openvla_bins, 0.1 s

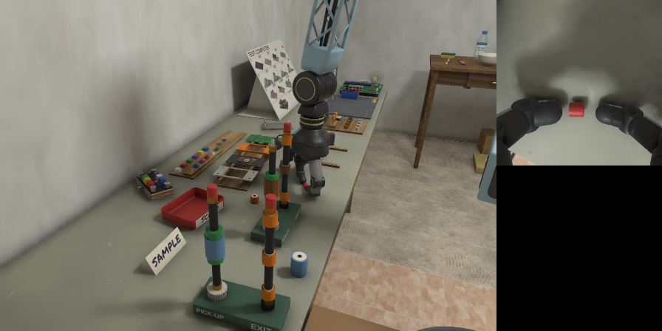R 158 59 1013, -1 90 43, -21 -42 88, 36, tips 0 -31 158, 30 123 159, 0 28 160, -30 125 157. Camera 499, 0 -90 -43

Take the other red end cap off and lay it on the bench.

128 124 126 128 128 128 60 128 128 128 128 128 128 128 128 128 128 128 128
